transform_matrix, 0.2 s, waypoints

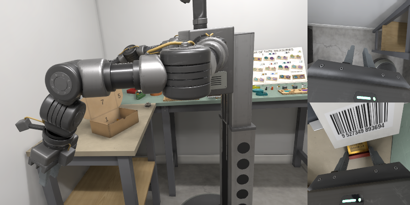R 643 -458 894, 0 0 -100, -17 -99 0, 59. L 575 562 1040, 44 -15 -88, -32 -95 0, 26. Base. Camera 274 1050 1365, 2 -95 -30, -100 1 -10
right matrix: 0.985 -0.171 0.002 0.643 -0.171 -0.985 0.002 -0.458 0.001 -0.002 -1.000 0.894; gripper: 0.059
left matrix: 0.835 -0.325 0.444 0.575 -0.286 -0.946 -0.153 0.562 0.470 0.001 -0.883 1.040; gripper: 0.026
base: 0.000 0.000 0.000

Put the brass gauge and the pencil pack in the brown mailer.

right matrix: 0.985 -0.171 0.002 0.640 -0.171 -0.985 0.001 -0.458 0.002 -0.002 -1.000 0.912; gripper: 0.054
